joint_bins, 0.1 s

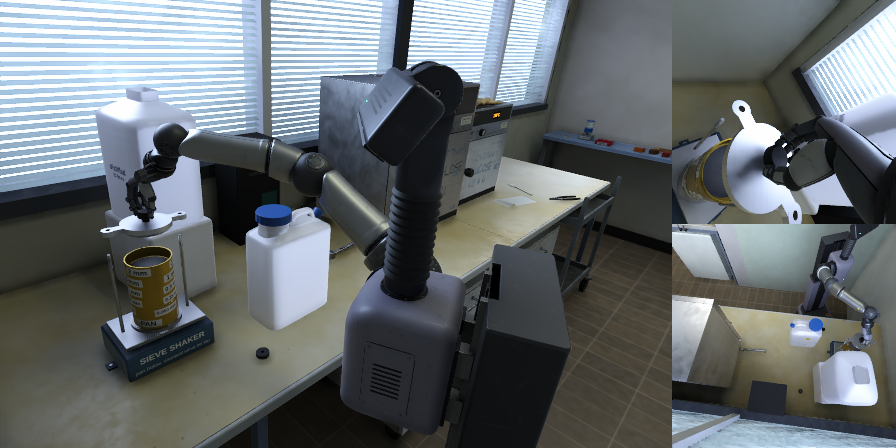R joints 123 22 60 51 -75 -65 32, 678 -148 373, 0 0 -100, 99 -11 0, 26, tips 13 20 104, 19 58 106, 3 59 106, -11 53 102. Torso joints 739. Base. Camera -29 535 769, 31 -86 -41, -93 -36 5

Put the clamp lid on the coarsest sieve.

128 129 127 131 127 130 130 35 129 127 128 128 128 128 128 127 127 128 128 128 128 128 128 128
